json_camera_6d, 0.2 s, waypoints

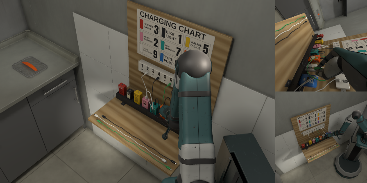R 162 129 1313, 39 37 84, -55 -63 54, 0, tips 15 35 124, 16 56 126, 7 45 63. Base. Camera 1989, 0 -74 -67
{"arm": {"position": [0.162, 0.129, 1.313], "rotation": [-0.734, 0.678, 0.042, -0.555, -0.634, 0.539], "gripper": 0.000, "thumb": [0.015, 0.035, 0.124], "index": [0.016, 0.056, 0.126], "middle": [0.007, 0.045, 0.063]}, "base": [0.000, 0.000, 0.000]}

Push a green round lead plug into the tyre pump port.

{"arm": {"position": [0.218, 0.086, 1.333], "rotation": [-0.732, 0.667, 0.138, -0.505, -0.667, 0.548], "gripper": 0.000, "thumb": [0.016, 0.045, 0.121], "index": [0.018, 0.045, 0.122], "middle": [0.007, 0.045, 0.063]}, "base": [0.000, 0.000, -0.002]}
